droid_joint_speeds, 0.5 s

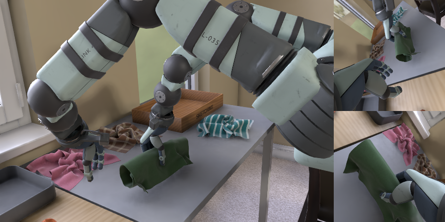R joints 113 -7 55 84 54 -9 2, 489 44 805, -33 0 -94, 94 0 -33, 15, tips 13 26 105, 18 54 106, 3 53 105, -10 49 102. L joints 127 7 -27 90 -59 -19 -53, 528 236 861, 0 1 -100, -45 89 1, 39, tips 13 -14 104, 18 -65 105, 3 -66 105, -11 -66 102. Torso joints 644. Base. Camera 13 657 1223, 55 -77 -33, -82 -57 -4

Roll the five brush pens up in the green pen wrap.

[0.05, -0.01, -0.02, 0.17, -0.01, 0.31, 0.14, 0.84, 0.000, -0.002, 0.001, 0.000, -0.002, 0.000, 0.000, -0.003, 0.004, 0.000, 0.006, 0.001, 0.00, 0.00, 0.00, 0.00, 0.00, 0.00, 0.00, 0.51, 0.000, 0.000, 0.000, 0.000, 0.000, 0.000, 0.000, 0.000, 0.000, 0.000, 0.000, 0.000, 0.000, 0.000, 0.000, 0.000]
